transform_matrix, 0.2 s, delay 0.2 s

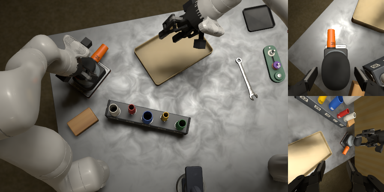R 482 65 222, -15 61 -78, -5 78 62, 53. L 411 361 127, 20 -16 -97, -62 -78 0, 85. Camera 106 165 1092, 21 -1 -98, -3 -100 0
right matrix: -0.987 -0.048 -0.152 0.482 -0.131 0.783 0.608 0.065 0.090 0.620 -0.780 0.222; gripper: 0.053
left matrix: 0.756 -0.624 0.196 0.411 -0.603 -0.781 -0.159 0.361 0.253 0.002 -0.967 0.127; gripper: 0.085

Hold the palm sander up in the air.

right matrix: -0.987 -0.048 -0.152 0.482 -0.132 0.783 0.608 0.065 0.090 0.620 -0.779 0.222
left matrix: 0.759 -0.617 0.207 0.415 -0.596 -0.787 -0.157 0.359 0.260 -0.004 -0.965 0.110; gripper: 0.045
